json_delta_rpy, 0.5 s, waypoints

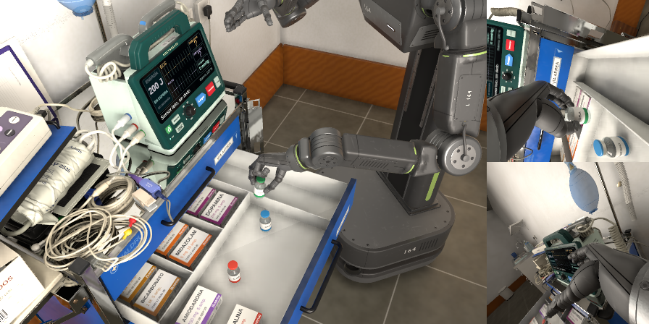R 461 -27 412, 37 89 -25, 93 -37 4, 81, tips 13 -10 103, 18 89 104, 3 90 105, -11 90 102, -24 88 86. L 522 213 110, 55 13 -82, -46 87 -17, 23, tips 13 -21 104, 20 -56 106, 5 -56 105, -8 -34 50, -18 -34 46. Camera 714 892 866, -16 -70 -69, -96 28 -7

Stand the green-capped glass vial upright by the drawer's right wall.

{"right": {"position": {"x": 0.1, "y": 0.4, "z": 0.0}}, "left": {"position": {"x": -33.8, "y": -59.3, "z": -23.9}, "rotation": {"roll": -0.3, "pitch": 0.4, "yaw": -3.4}, "grip": 0.11, "thumb": {"thumb_x": 0.8, "thumb_y": -7.5, "thumb_z": -1.9}, "index": {"index_x": 0.0, "index_y": 3.4, "index_z": -1.3}, "middle": {"middle_x": -0.1, "middle_y": 3.8, "middle_z": -1.1}, "ring": {"ring_x": -0.1, "ring_y": -0.1, "ring_z": -0.3}, "little": {"little_x": 0.3, "little_y": 0.0, "little_z": 0.1}}}
